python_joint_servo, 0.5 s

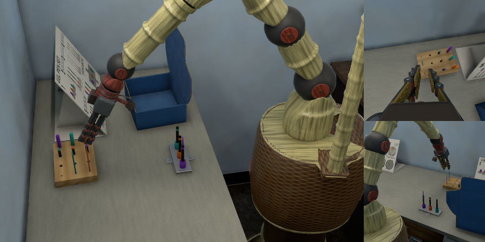R joints -8 32 1 104 -1 16 2, 742 103 187, 45 6 -89, 13 -99 0, 22. Torso joints 244. Base. Camera 367 1310 1193, 5 -79 -61, -100 -6 0
arm.servo_j([-0.145, 0.553, 0.016, 1.818, -0.019, 0.276, 0.027])
arm.gripper.move(0.022)
torso.move(0.244)
base.move(0.000, 0.000, 0.000)

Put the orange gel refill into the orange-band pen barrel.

arm.servo_j([-0.144, 0.575, 0.032, 1.806, -0.004, 0.246, 0.002])
arm.gripper.move(0.023)
